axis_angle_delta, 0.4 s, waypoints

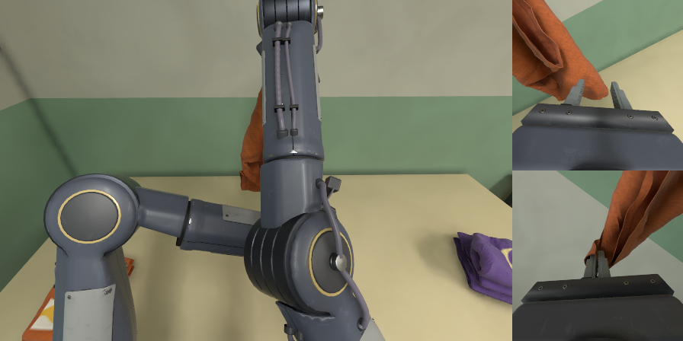R 651 -72 628, 94 -13 -31, -9 79 -61, 2. L 511 -136 318, 94 -18 -29, -30 -86 -42, 50. Base. Head 0 36. Camera 61 0 707, 81 0 -58, 0 -100 0

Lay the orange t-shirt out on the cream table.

right position: 0.0 0.1 0.0; rotation: 0.12 -0.96 -0.26 0.1; gripper: 0.0
left position: 1.6 1.4 3.3; rotation: -0.76 -0.14 0.63 19.8
